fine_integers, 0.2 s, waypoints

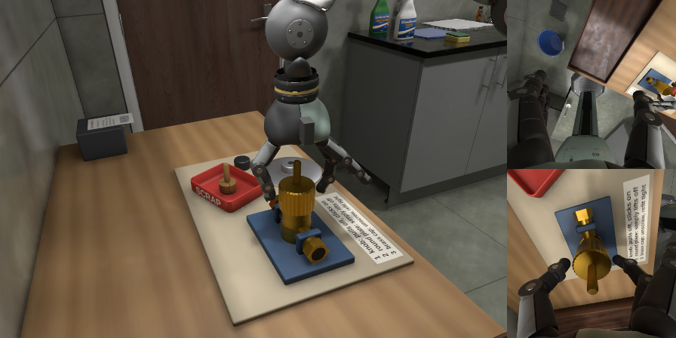R 425 -418 118, -1 1 -100, -84 54 1, 65, tips 0 -42 145, 23 102 129, 0 40 147, -23 103 129. L 557 -11 392, 0 0 -100, 0 -100 0, 126, tips 0 76 145, 23 -74 147, 0 -74 147, -23 -74 147. Camera 794 -105 428, -58 -65 -50, -72 69 -5
42539,-41798,11752,15008,-27532,-141,6505,0,-4233,14474,2303,10235,12935,0,4042,14679,-2303,10296,12872,55704,-1085,39178,-31394,-3,-21,12610,0,7573,14486,2303,-7409,14653,0,-7409,14653,-2303,-7409,14653

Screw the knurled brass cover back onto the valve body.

42523,-41757,11708,21145,-23221,-152,6033,0,-3883,14474,2303,10155,12984,0,3692,14679,-2303,10344,12906,55693,-1103,39184,-31404,-3,-10,12610,0,7574,14486,2303,-7409,14653,0,-7409,14653,-2303,-7409,14653
